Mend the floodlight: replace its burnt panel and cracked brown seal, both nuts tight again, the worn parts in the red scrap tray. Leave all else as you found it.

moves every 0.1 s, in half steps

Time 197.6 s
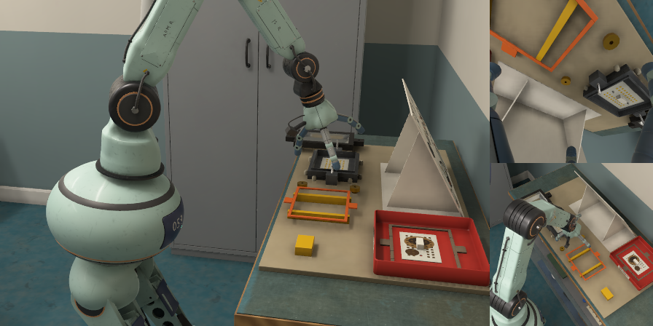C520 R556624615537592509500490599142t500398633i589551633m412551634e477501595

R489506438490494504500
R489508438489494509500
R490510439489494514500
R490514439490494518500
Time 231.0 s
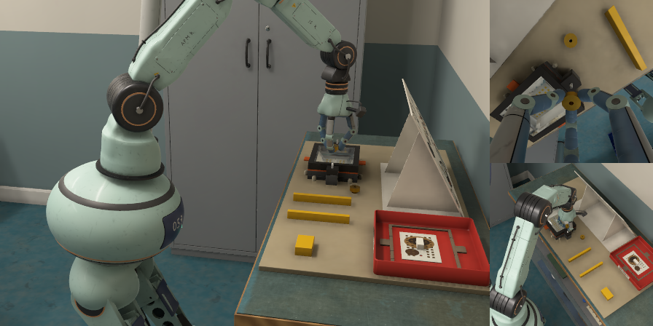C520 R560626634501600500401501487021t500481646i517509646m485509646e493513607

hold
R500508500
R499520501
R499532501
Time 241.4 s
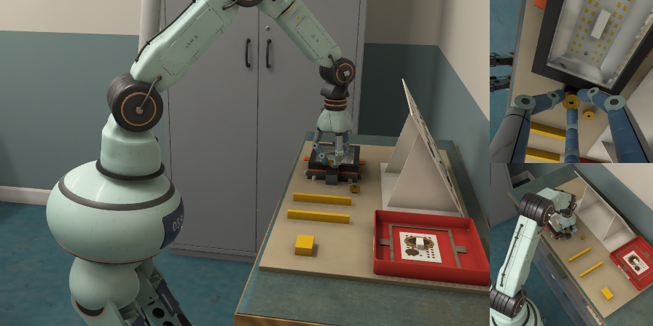C520 R560637634500600500590500456021t500482646i516509647m485511646e498517609

R497498500500610500500
R497498500503608500500
R497498500503610500500
R497498500500608500500
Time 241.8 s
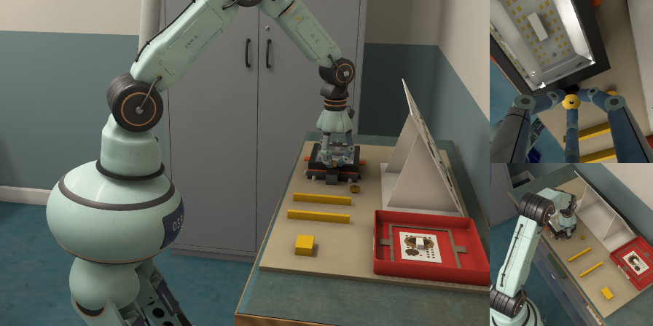C520 R560637634501600500529500404021t500482646i516509647m485511646e498517609

R497498500500612500500t500520490i474485482m523483483
R497498500501610501500
R497498500501610501500
R497498500501608501500
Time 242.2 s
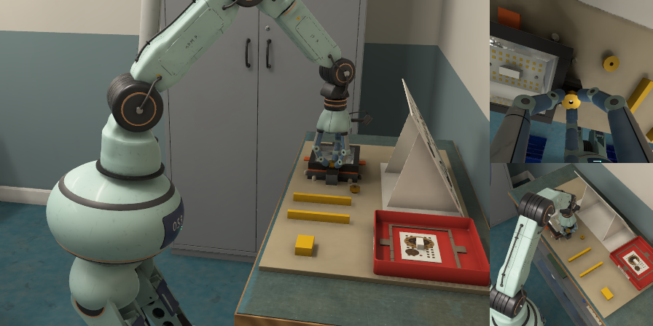C520 R559637634501600500451500413021t500481646i516509647m485510646e498517609

R497498500500602500500t500516493i480489488m518488489
R497498500500566500500t500506498i493496497m506496497
R497498500500522500500t500499500i501501500m499501500
Rt500497499i503502500m497502500
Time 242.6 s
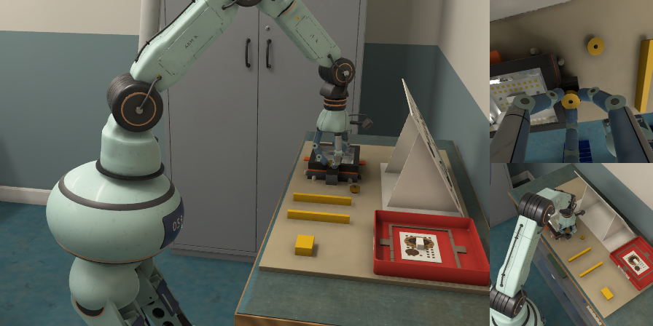C520 R559637634501600500421501439025t500479647i518509647m483510646e498517609

R499500501t500496499i504503500m496502500
Rt500495499i506504499m494503500
Rt500496500i504503500
Rt500498500
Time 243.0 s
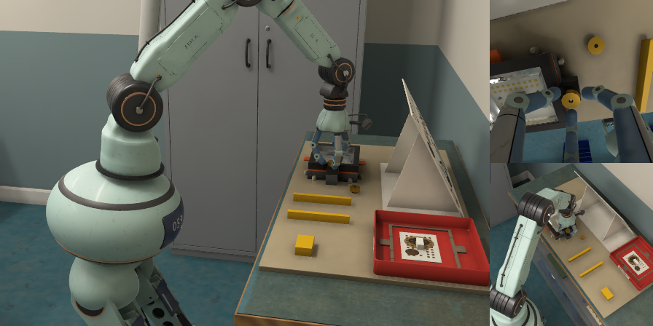C520 R559637634501600500421500439036t500473646i523513646m478513646e498517609

R501500499500492500500
R500500500500454500500
R500500500500414500500
R500500500499396499500m500500501
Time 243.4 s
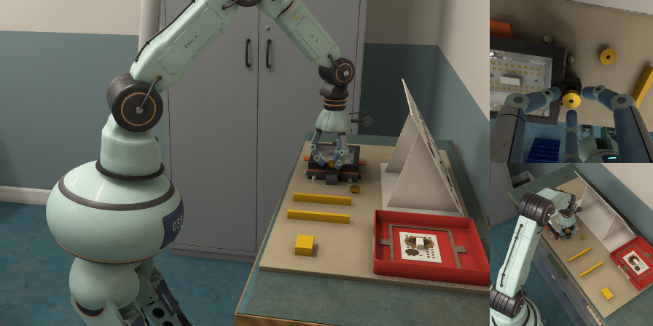C520 R559637634501600500454500411037t500473646i523513647m477514646e498517609

R500500500499392499500
R500500500500390500500
R500500500499390501500
R500500500497392500500
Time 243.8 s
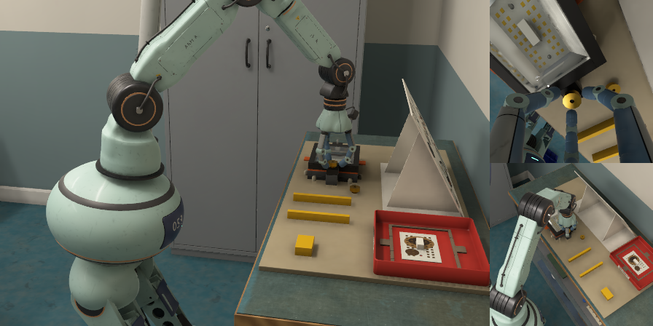C520 R559637634500600500534500406037t500473646i523513647m477514647e498517609

R500500500499392499500
R500500500500390500500
R500500500500392500500
R500500500500390500500
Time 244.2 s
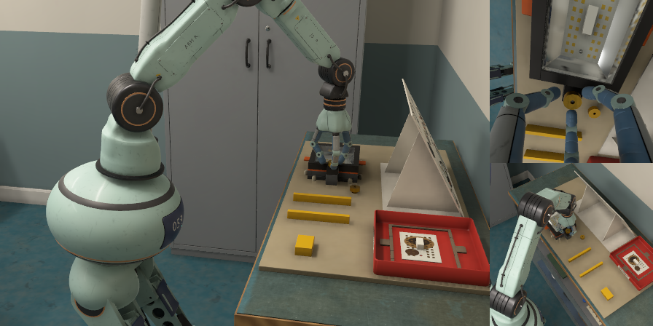C520 R559637634501600500592499461037t500473646i523513647m477514647e497517609

R500500500497392500500
R501500499497390500500
R500500500500392500500
R500500500500390500500
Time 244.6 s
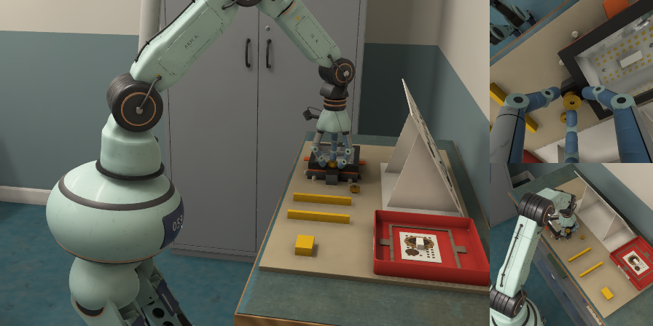C520 R559637634501600500591499541037t500473646i523513647m477514647e498517609

R500500500499390499500
R500500500499390499500
R500500500497390500500
R500500500497392500500
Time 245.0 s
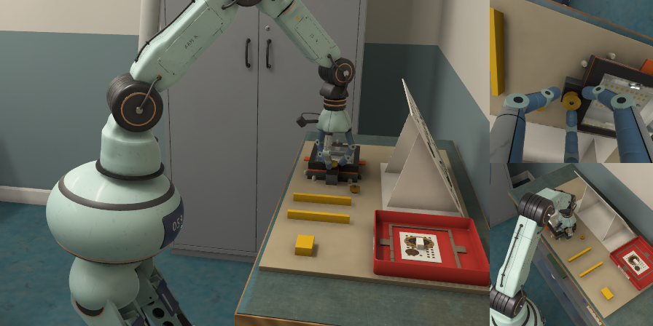C520 R559637634501600500532500595037t500473646i523513647m477514647e498517609

R500500500499390499500
R500500500500392500500
R500500500497392500500
R500500500497392500500
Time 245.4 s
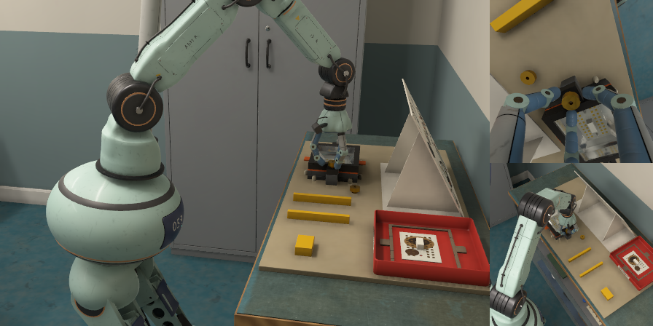C520 R559637634501600500453501588037t500473646i523513647m477514647e498517609

R500500500499390499500
R500500500500390500500
R500500500500392500500t500504501i495497500m505497500
R500500500499390499500
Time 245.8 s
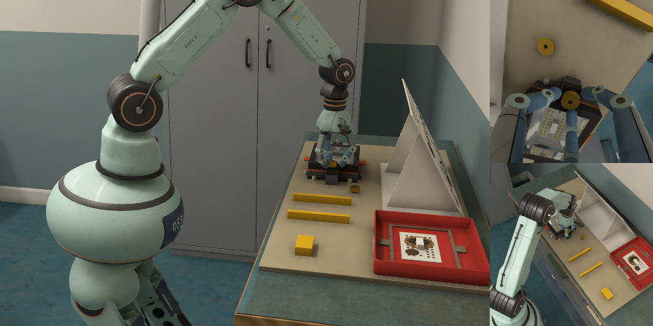C520 R559637634501600500403500525033t500475647i521512647m479513647e498517609

R500500500499398499500t500505500i495497500m505497500
R500500500499436499500t500506500i495497500m505497500
R500500500500478500500t500504500i495497500m505497500
Rt500500499i498499499m501499499
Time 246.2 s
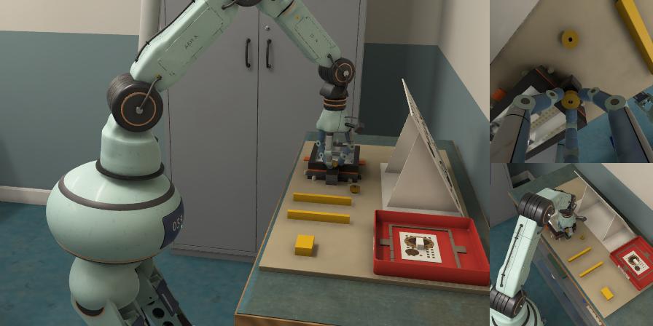C520 R559637634501600500401501486024t500479648i517510648m483510648e497517609

Rt500509495i490494494m511494494
R500500500500508500500t500518491i480488487m520488487
R500500500500546500500m520488488
R500498500500586500500t500516493i482490490m519489489
